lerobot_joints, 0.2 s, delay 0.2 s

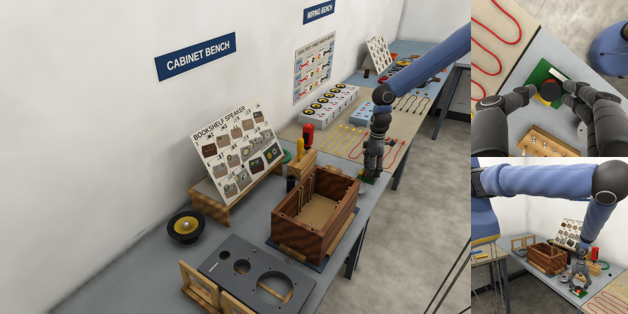R joints 104 87 -144 116 -53 -16 1, 414 -614 38, 0 0 -100, -37 93 0, 48, tips 0 -36 177, 15 34 178, -15 34 178. Torso joints 889. Base. Camera 437 629 890, 40 -73 -56, -90 -44 -6
{"j1.pos": 104.3, "j2.pos": 87.3, "j3.pos": -144.5, "j4.pos": 115.9, "j5.pos": -52.5, "j6.pos": -16.2, "j7.pos": 1.0, "grip.pos": 31, "thumb_x.pos": 0.0, "thumb_y.pos": -35.8, "thumb_z.pos": 176.6, "index_x.pos": 15.2, "index_y.pos": 34.3, "index_z.pos": 177.9, "middle_x.pos": -15.2, "middle_y.pos": 34.3, "middle_z.pos": 177.9, "t1.pos": 888.9, "forward.pos": 0.0, "left.pos": 0.0, "turn_left.pos": 0.0}

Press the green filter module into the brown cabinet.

{"j1.pos": 101.0, "j2.pos": 87.3, "j3.pos": -141.5, "j4.pos": 115.7, "j5.pos": -52.0, "j6.pos": -16.3, "j7.pos": 0.7, "grip.pos": 28, "thumb_x.pos": 0.0, "thumb_y.pos": -31.8, "thumb_z.pos": 176.6, "index_x.pos": 15.2, "index_y.pos": 30.3, "index_z.pos": 177.9, "middle_x.pos": -15.2, "middle_y.pos": 30.3, "middle_z.pos": 177.9, "t1.pos": 889.6, "forward.pos": 0.0, "left.pos": 0.0, "turn_left.pos": 0.0}
